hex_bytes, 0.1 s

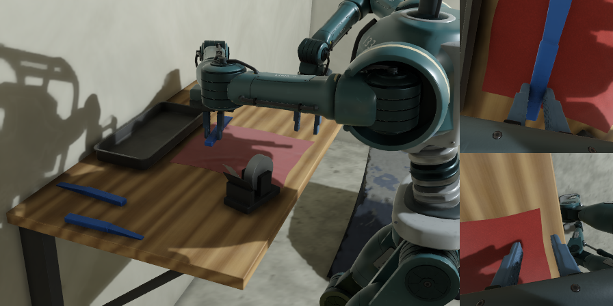R 219 625 1414, 1 100 -1, 92 -1 -39, 42. L -27 613 1336, 0 100 -1, 97 0 -25, 21. Base. Camera 683, 1 45 89, 100 -2 0

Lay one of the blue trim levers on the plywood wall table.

8008008008008008009F284583184080080188DFE6800800800
